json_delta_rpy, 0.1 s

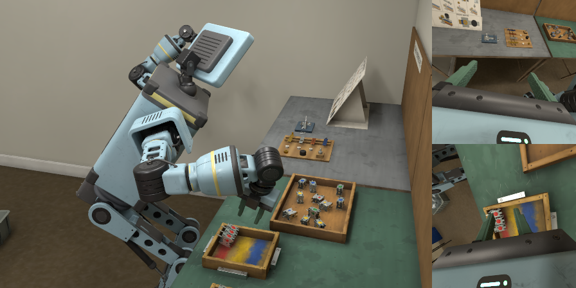R 365 -537 89, -21 32 -92, 90 -31 -32, 41. L 253 513 302, 72 -41 -56, -51 -86 -1, 110. Base. Camera 307 -1694 791, -3 92 -38, 100 3 -1

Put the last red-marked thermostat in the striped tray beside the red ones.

{"right": {"position": {"x": 6.5, "y": 5.2, "z": 1.2}, "rotation": {"roll": 0.0, "pitch": -0.5, "yaw": -0.5}}}
